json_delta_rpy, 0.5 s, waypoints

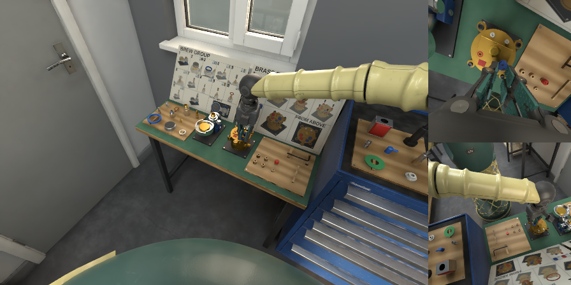R 715 205 855, -1 0 -100, 8 -100 0, 17. Camera 121 37 1471, 59 31 -74, 46 -89 0

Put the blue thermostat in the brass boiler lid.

{"arm": {"position": {"x": 1.7, "y": -6.8, "z": -0.2}, "rotation": {"roll": 0.1, "pitch": -0.4, "yaw": 19.7}, "grip": 0.28}}
